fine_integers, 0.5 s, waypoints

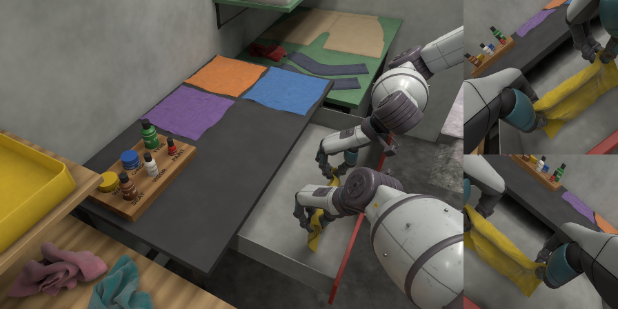R 480 161 830, 0 0 -100, 99 15 0, 0, tips 21 52 150, 30 69 153, 6 68 152. L 473 343 816, 0 1 -100, -99 15 0, 0, tips 20 -45 154, 26 -63 155, 6 -59 154. Base. Camera 352 871 1560, 41 -61 -68, -86 -50 -7
47971,16133,83038,-20485,-23763,37,0,2102,5198,15042,3022,6945,15336,573,6837,15224,47270,34302,81647,-20481,23783,104,0,1961,-4485,15403,2568,-6348,15477,603,-5912,15434,0,0,0

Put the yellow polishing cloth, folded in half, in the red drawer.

49203,16132,82346,-20491,-23760,14,0,2414,6583,14515,2945,5721,14848,609,6536,15101,48270,34354,81208,-20476,23775,98,0,2456,-7272,14390,2837,-4454,14746,662,-5289,15096,0,0,0
